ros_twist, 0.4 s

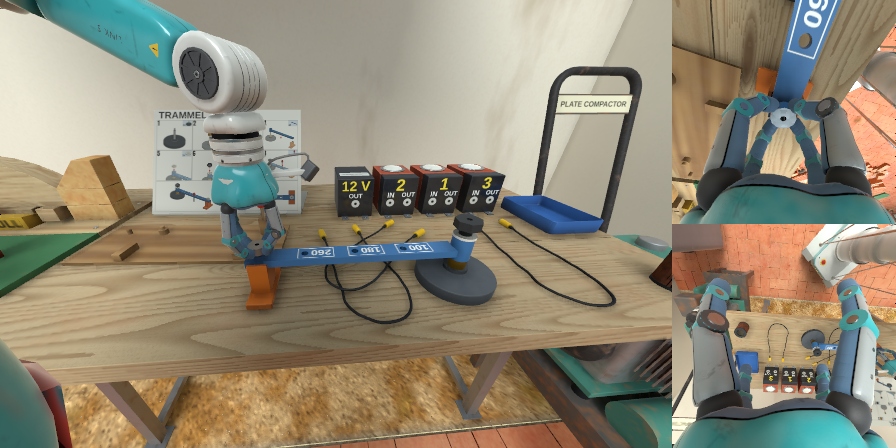R 421 -269 415, 0 0 -100, 0 100 0, 126, tips 0 -73 123, 72 0 123, 0 72 123, -72 0 123. L 311 317 89, 0 0 -100, 19 -98 0, 20, tips 0 16 122, 17 0 122, 0 -18 122, -17 0 123. Base. Head 36 28. Camera 150 53 278, 71 52 -47, 59 -81 0

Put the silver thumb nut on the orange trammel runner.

right_twist: {linear: {x: 0.000, y: 0.000, z: 0.000}, angular: {x: 0.00, y: 0.00, z: 0.00}}
right_gripper: {position: 0.126}
right_thumb: {thumb_x: 0.000, thumb_y: 0.000, thumb_z: 0.000}
right_index: {index_x: 0.000, index_y: 0.000, index_z: 0.000}
right_middle: {middle_x: 0.000, middle_y: 0.000, middle_z: 0.000}
right_ring: {ring_x: 0.000, ring_y: 0.000, ring_z: 0.000}
left_twist: {linear: {x: -0.001, y: 0.001, z: 0.000}, angular: {x: 0.00, y: 0.00, z: -2.05}}
left_gripper: {position: 0.005}
left_thumb: {thumb_x: 0.000, thumb_y: 0.000, thumb_z: 0.000}
left_index: {index_x: 0.000, index_y: 0.000, index_z: 0.000}
left_middle: {middle_x: 0.000, middle_y: 0.000, middle_z: 0.000}
left_ring: {ring_x: 0.000, ring_y: 0.000, ring_z: 0.000}
cmd_vel: {linear: {x: 0.000, y: 0.000}, angular: {z: 0.000}}
head: {pan: 0.00, tilt: 0.00}
